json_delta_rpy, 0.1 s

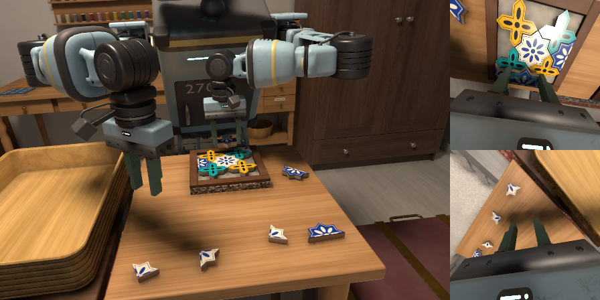R 619 -196 148, 0 -2 -100, -62 -79 2, 34. L 311 -1 81, 1 2 -100, -9 -100 -2, 54. Base. Camera 1103 -120 432, -89 13 -43, 16 99 -5

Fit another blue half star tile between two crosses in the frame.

{"left": {"position": {"x": -4.2, "y": -2.8, "z": -2.4}, "rotation": {"roll": 0.0, "pitch": 0.0, "yaw": 0.3}, "grip": 0.39}}
